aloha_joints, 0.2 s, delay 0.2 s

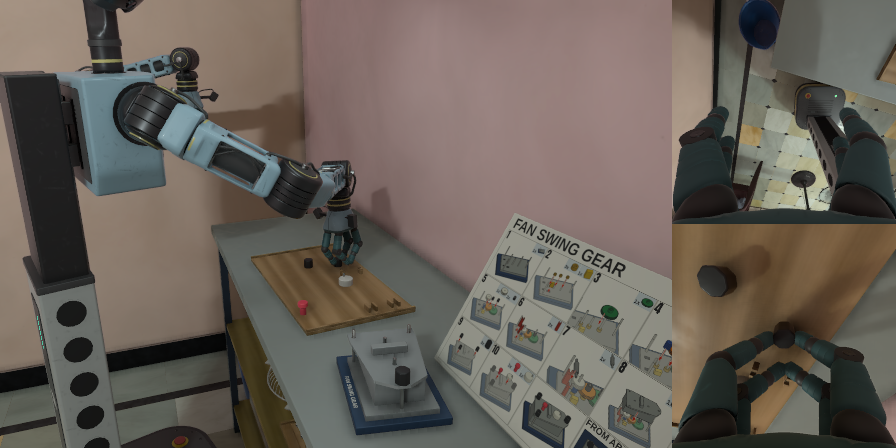R joints 53 32 -68 80 55 -88 33, 515 -186 31, 2 -9 -100, 98 18 0, 17, tips 19 -16 130, 19 17 131, -19 7 127, -19 -5 127. L joints 114 89 -95 129 -78 104 -48, 342 335 297, 0 0 -100, 0 -100 0, 112, tips 19 66 131, 19 -66 131, -19 -66 131, -19 66 131. Torso joints 742. Base. Camera -240 -1246 555, 54 78 -31, 82 -57 -1
[1.981, 1.554, -1.666, 2.258, -1.361, 1.807, -0.842, 1.00, 0.019, 0.066, 0.131, 0.019, -0.066, 0.131, -0.019, -0.066, 0.131, -0.019, 0.066, 0.131, 0.929, 0.553, -1.190, 1.396, 0.967, -1.533, 0.580, 0.15, 0.019, -0.016, 0.130, 0.019, 0.017, 0.131, -0.019, 0.007, 0.127, -0.019, -0.005, 0.127, 0.742, 0.000, 0.000, 0.000]

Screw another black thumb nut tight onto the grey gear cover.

[1.982, 1.554, -1.666, 2.258, -1.361, 1.808, -0.842, 1.00, 0.019, 0.066, 0.131, 0.019, -0.066, 0.131, -0.019, -0.066, 0.131, -0.019, 0.066, 0.131, 0.943, 0.594, -1.173, 1.457, 0.989, -1.571, 0.569, 0.01, 0.019, 0.000, 0.124, 0.019, -0.008, 0.120, -0.019, -0.006, 0.121, -0.019, 0.008, 0.120, 0.742, 0.000, 0.000, 0.000]
